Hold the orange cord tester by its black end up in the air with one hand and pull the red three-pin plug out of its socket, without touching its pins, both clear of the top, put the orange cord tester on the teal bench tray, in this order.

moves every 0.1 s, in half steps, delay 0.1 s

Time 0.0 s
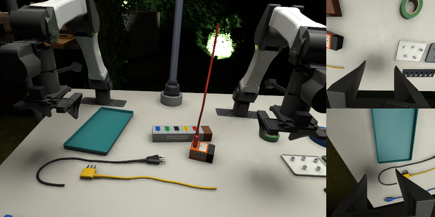C526 R431581385501600503600500492075 L578582372500600501600500492075

hold
R503498499498498499500 L498500499500502500500
R509496501498494496500 L496502499499506502500
R517492504495488492500 L491502499497514505500
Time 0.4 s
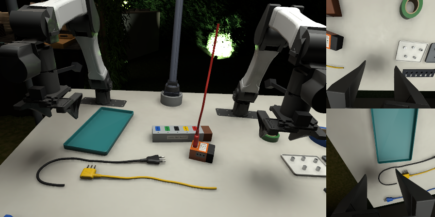C526 R431581385501600502600499492075 L578582372500600501600500491075

R529488507492482487500 L484504502496522507500
R544482509488474482500 L476504504493532510500
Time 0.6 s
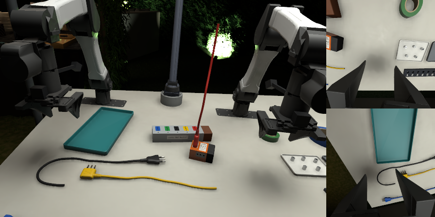C526 R432580385503600501600497496075 L578583372498600501599502487075

R552476512484468480500 L472504503491538513500
R558474514482464476500 L470504502490542515500
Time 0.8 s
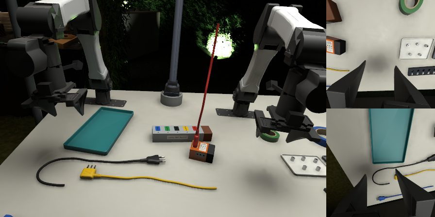C526 R436579386509600498600491504075 L576583372495600500597504477075

R557472515482464476500 L470506502489544514500
R558474517483464475500 L469506504489544514500
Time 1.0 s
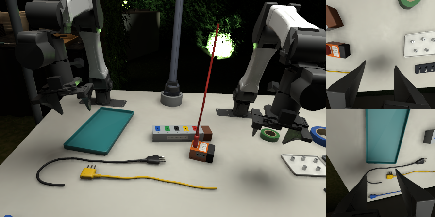C526 R441577387516599494598485515075 L573584372491600498593508465075

R560474515483462475500 L469506504490544515500
R561474516483462475500 L469506504490546515500
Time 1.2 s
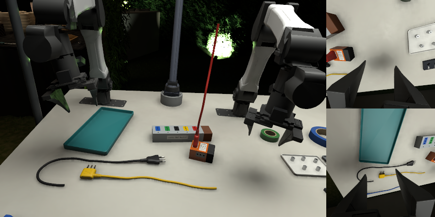C526 R446574388524597491594479526075 L570584373486599496588510453075

R561474516481462474500 L469508504490546515500
R560474518481462474500 L467508503489546514500
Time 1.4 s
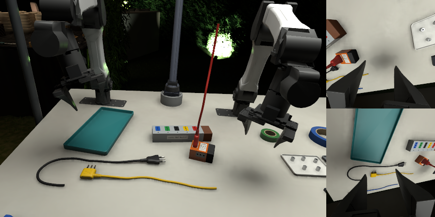C526 R451572389532594490589474538075 L568585373481598496580513441075

R563474517480462475500 L466506504489544514500
R563472517482462476500 L466506504490544515500
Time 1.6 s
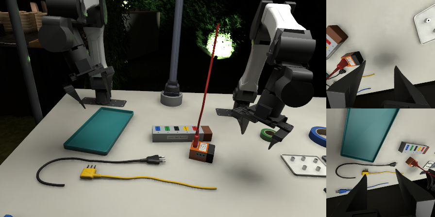C526 R456570391541591489582470549075 L565586373477597496571514431075

R563472517482462476500 L468506505490546515500
R561472516483462475500 L469506504490546515500
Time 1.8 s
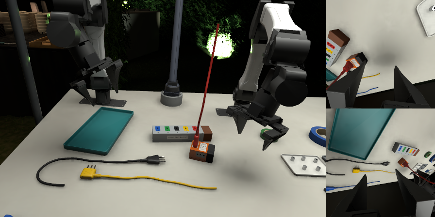C526 R462568392548587489573467560075 L562587374472596497560515422075

R561472516483462475500 L469504504489546514500
R561472516483464475500 L468504505489544514500
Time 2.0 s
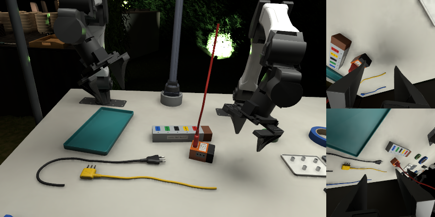C526 R467566393555583490564465569075 L560587374467595498548515414075

R562472519481464474500 L470506506490544515500
R562472519481462474500 L470506506490544515500
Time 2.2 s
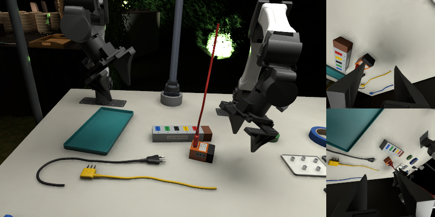C526 R472563394562578493553465577075 L557588374464593500536514408075

R562472519481462474500 L467506503489546517500
R560472518480462475500 L466506504490546515500
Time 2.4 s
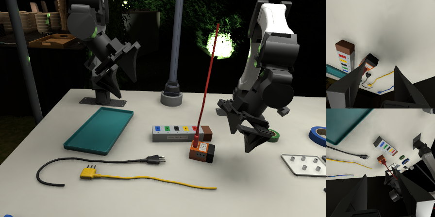C526 R477561396569573496541465584075 L555589375460591503523513404075

R558470517480462475500 L467506503490546515500
R556468517480464475500 L468510505490544515500
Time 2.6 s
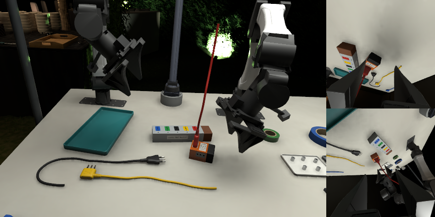C526 R482560397574568501529467590075 L552589375456590506509510401075

R551470514484468477500 L470512506491544513500
R543478511488476482500 L471514508494542513500
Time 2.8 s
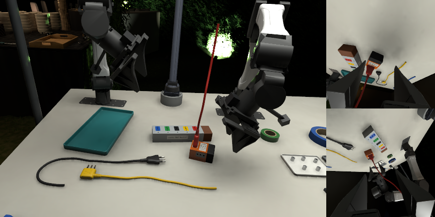C526 R487557399578562505517471594075 L549589375453588508495507400075

R533484507492482487500 L474512507495538511500
R521492504495488492500 L480508506495530511500
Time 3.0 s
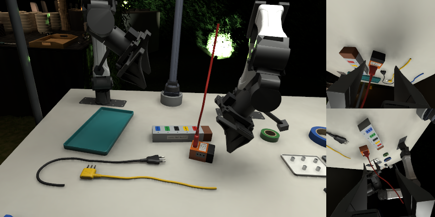C526 R490555400581559508509473596075 L547590376451586513483505402075

L483504504495522508500
R504498501 L487502501497514505500
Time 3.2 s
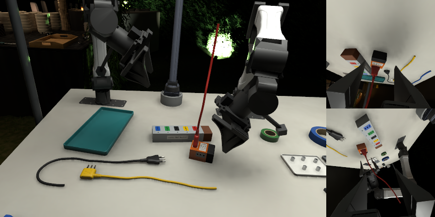C526 R492554400581557510506475597075 L546591376450585515474502403075

hold
R504498501
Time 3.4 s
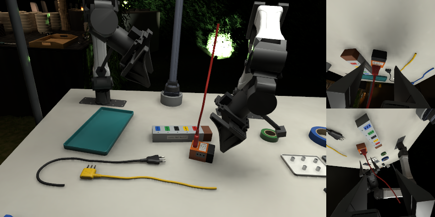C526 R492554400581557510506475597075 L545591376449585516471501404075

hold
hold
L493506503502502504500
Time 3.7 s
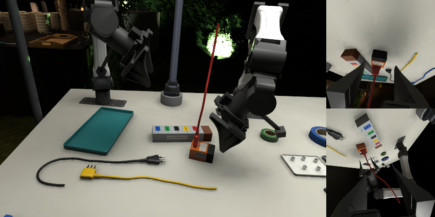C526 R492554400581557510505475597075 L545591377449585516471501404075

L490512505503502509500
L478522512505500518500
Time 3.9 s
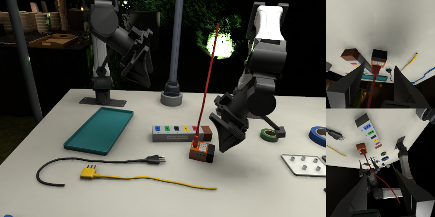C526 R492554400581557510505475597075 L545591376449584517470501404075

L471534519506498528500
L471544519508496529500
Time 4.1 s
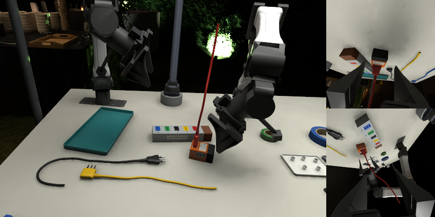C526 R492554400581557510505475597075 L542593377444581518470501405075

L473548516507496526500
L476546511504498517500
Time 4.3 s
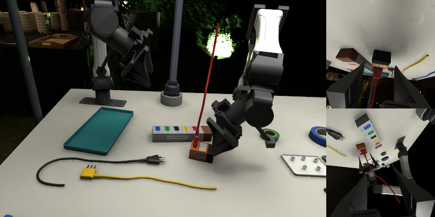C526 R492554400581557510505475597075 L540597379437575519471501404075

L480548509
L488546507502498504500
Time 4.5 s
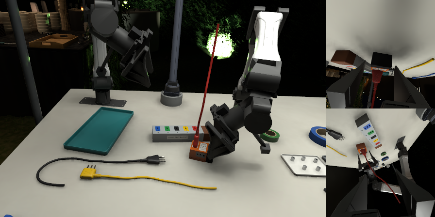C526 R492554400581557510505475597075 L538601380433572519472500404075

L491538506
L494526506
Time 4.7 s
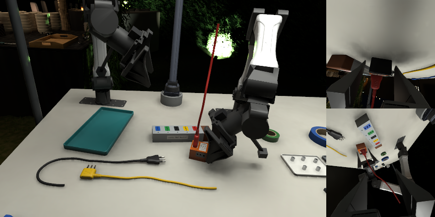C526 R492554400581557510505475597075 L537604380433571519472500404075

hold
hold
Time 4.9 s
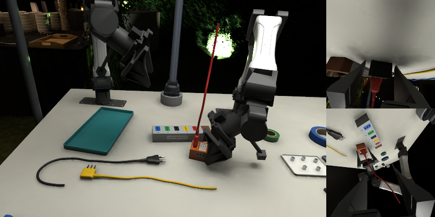C526 R492554400581557510505475597075 L537605380433571519473500404075

L495510504502500501460
L495512504502500501460
L494512501500502500460
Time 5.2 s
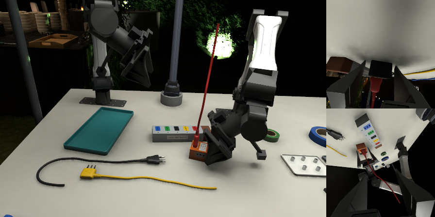C526 R492554400581557510505475597075 L537605381433571519473500404066

L494510498497502501460
L494510498499502502490
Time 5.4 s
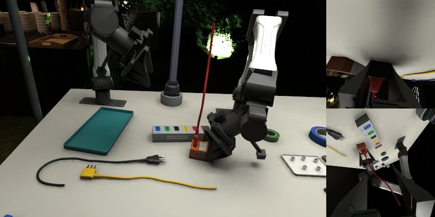C526 R492554400581557510505475597075 L537606381433571520473501404050

L494510498499502502490
L494510498499502502490
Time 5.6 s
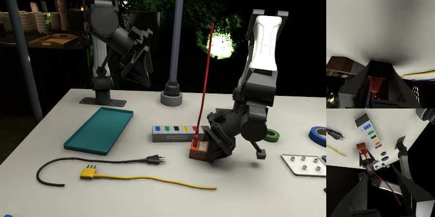C526 R492554400581557510505475597075 L537606381433571520473501404050

hold
hold
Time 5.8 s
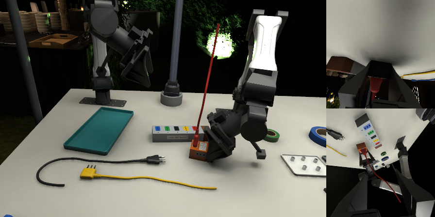C526 R492554400581557510505475597075 L537606381433571520473501404050

hold
hold
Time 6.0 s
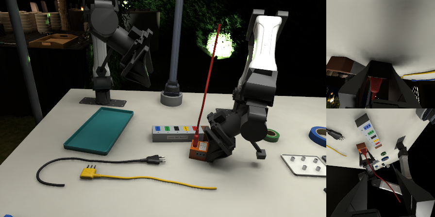C526 R492554400581557510505475597075 L537606381433571520473501404050

L494508498
L493498500
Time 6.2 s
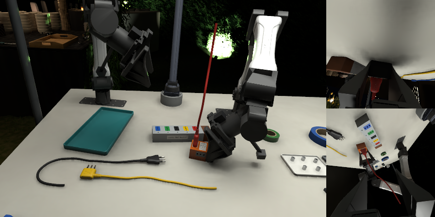C526 R492554400581557510505475597075 L537606381433571520473501404050

L488482504501500503500
L479452510504498505500
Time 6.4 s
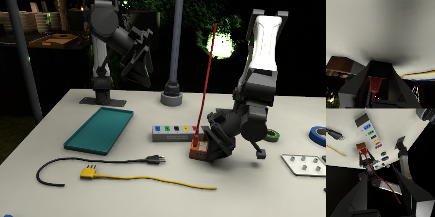C526 R492554400581557510505475597075 L537605381433571520473501404050

L469422518506494509500
L454398527507490514500
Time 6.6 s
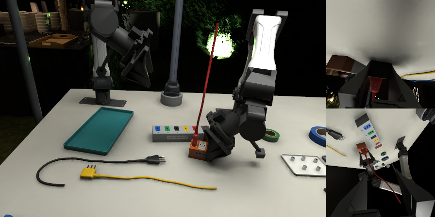C526 R492554400581557510505475597075 L536604382433571521474503404050

L442388538510484521500
L426390555517480525500
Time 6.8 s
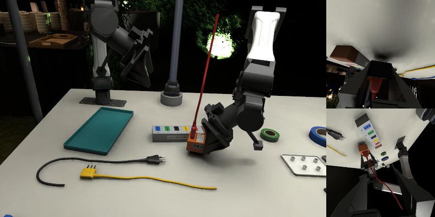C526 R492554400581557510505475597075 L534597384431569521476505403050

R504498501 L419398566523476527500
R513498499 L415408571525476528500
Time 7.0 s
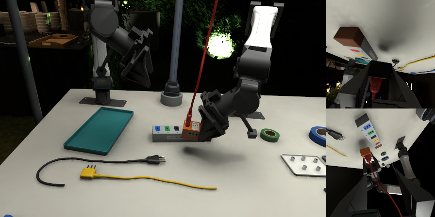C526 R492554400581557510505475597075 L528589388426565519482508402050

R521498497 L419416569525478528500
R528498497 L432428556520484525500
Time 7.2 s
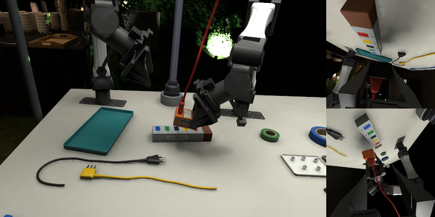C526 R492554400581557511505475597075 L522582394421558518489515402050

R527500499 L449442541513490520500
R520500499 L469458525506496513500
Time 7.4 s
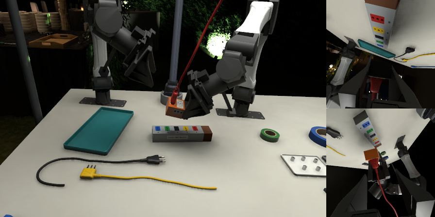C526 R495554400582557511505475597075 L516576400416552516495522403050

R511502498
L490480505
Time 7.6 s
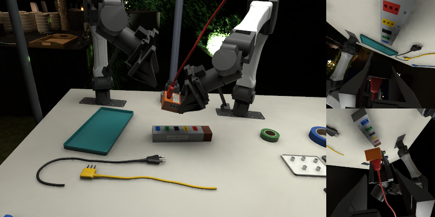C526 R497554400582556511505475597075 L513574402415550516497525403050

hold
R501502498500500500500
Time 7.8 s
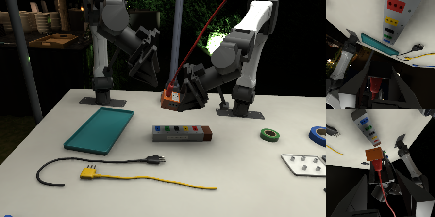C526 R497554400582556511505475597075 L513573403415549516497526403050

hold
hold
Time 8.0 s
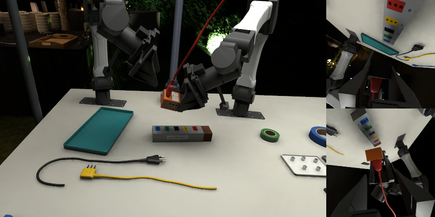C526 R497554400582556510505475597075 L513573403414549516497526403050

R514514497502500494483
R525528495502500487466
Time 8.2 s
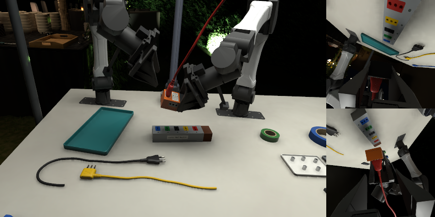C526 R497554400582556511505475597075 L513573403414549516497526403050

R541542496503500481500
R552548498501500479500
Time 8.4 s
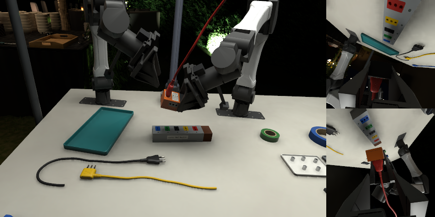C526 R499556399584554511504474597050 L513573403414549516497526403050

R549544501501500484500
R537540505
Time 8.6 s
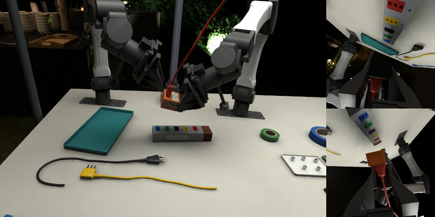C526 R503560398587549511503473596041 L513573403414549516497526403050

R521530509
R508524510498500496460
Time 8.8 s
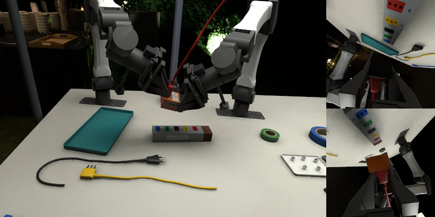C526 R506564398588546511503472596041 L513573403415550516497526403050

R502518511
R499518509501500503500
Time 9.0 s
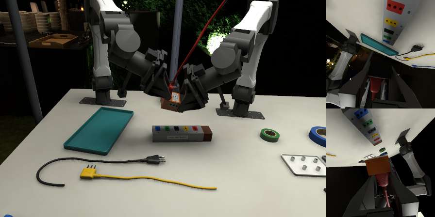C526 R507565399589544511502474596034 L513574402415550515498526403050

hold
R497516508
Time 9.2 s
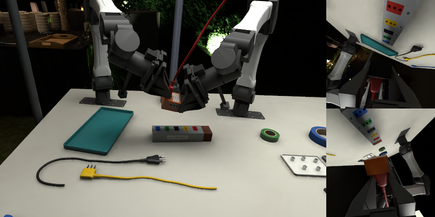C526 R507565399590543510502475597033 L513574403415551515498526403050

hold
hold
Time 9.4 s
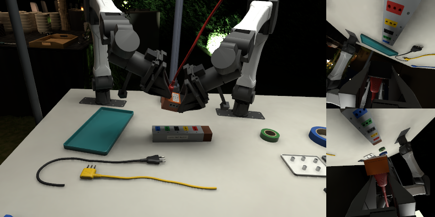C526 R507565399590543510502475597033 L513574403415551515498526403050

hold
hold
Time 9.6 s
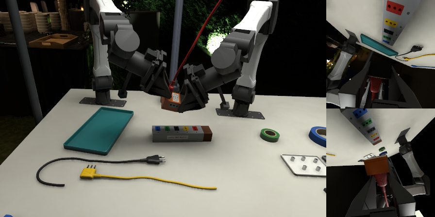C526 R507565399590543510502475597033 L513574403415551515498526403050

hold
hold
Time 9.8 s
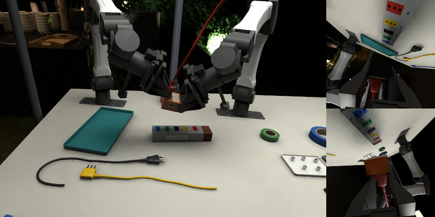C526 R507565399590543510502475597033 L513574403415551515498526403050

hold
R508478498495498497500 L496488509503502502500
R517442489488494490500 L504498519509502494500
R523410484480492482500 L513506528514502485500
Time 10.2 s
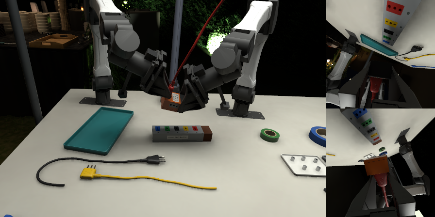C526 R507565399590543510502475597033 L513574403415551515498526403050

R530384476471490474500 L523518534520500477500
R535364475462488466500 L534536543525498469500
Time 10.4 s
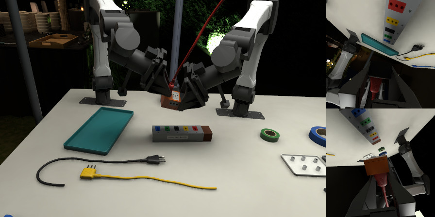C526 R507563399589544511501474596033 L513572403415551516498527404050

R539344473454484461500 L545552556532498461500
R542322475447482453500 L554568564538498453500
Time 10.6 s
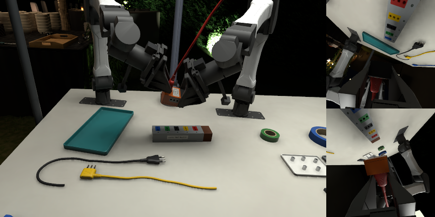C526 R507560399589544510502474597033 L513569403416552516498527404050

R546302477439478446500 L565580573543498445500
R547286478433476442500 L574594584550498435500
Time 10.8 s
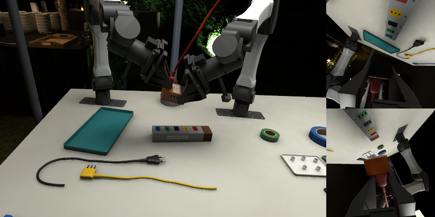C526 R507556399590543510501474597033 L513567403416552516498527404050

R550272485429472437500 L584606595556500429500
R548280481427472436500 L584618595556500429500
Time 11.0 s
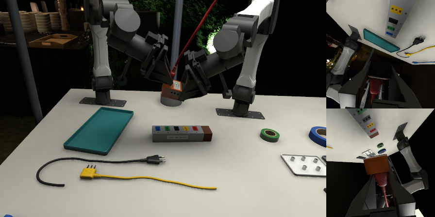C526 R508553399590543510501476597033 L514564403417553516498527404050

hold
L582632594555500431500
